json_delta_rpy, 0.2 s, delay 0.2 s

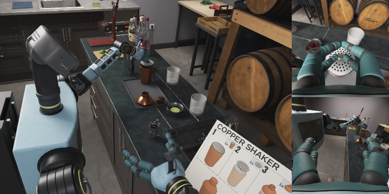R 306 -183 309, -19 98 -7, 98 20 10, 112, tips 19 -66 131, 19 66 131, -19 66 131, -19 -66 131. L 567 668 179, 81 31 -50, 36 -93 0, 0, tips 19 9 128, 19 -5 127, -19 -12 131, -19 13 130. Base. Camera 131 -642 812, 26 79 -55, 96 -28 6

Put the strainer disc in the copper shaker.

{"left": {"position": {"x": 0.0, "y": -0.7, "z": -6.2}, "thumb": {"thumb_x": 0.0, "thumb_y": -12.1, "thumb_z": -5.2}, "index": {"index_x": 0.0, "index_y": 16.7, "index_z": -8.6}, "middle": {"middle_x": 0.0, "middle_y": 16.9, "middle_z": -9.5}, "ring": {"ring_x": 0.0, "ring_y": -15.9, "ring_z": -8.5}}}
